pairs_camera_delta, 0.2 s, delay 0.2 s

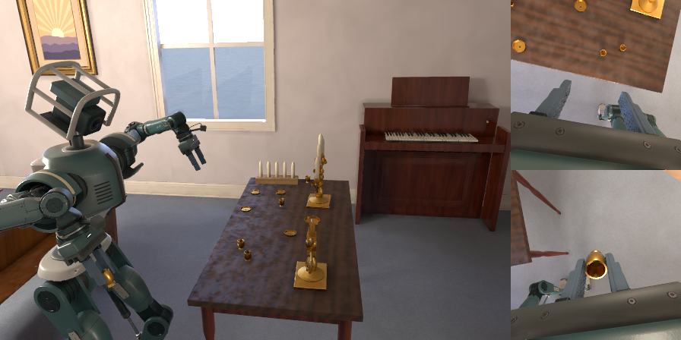R -364 255 971, 44 87 24, -15 34 -93, 30. L -234 -24 1703, 44 87 24, -17 34 -93, 73. Base. Camera 930, -3 -94 -34

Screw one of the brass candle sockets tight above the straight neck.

R: position x=+0 y=+0 z=+0 rotation rx=+0.0 ry=+0.0 rz=-0.1 grip=-30 | base forward=+10 left=+18 turn_left=+1.8
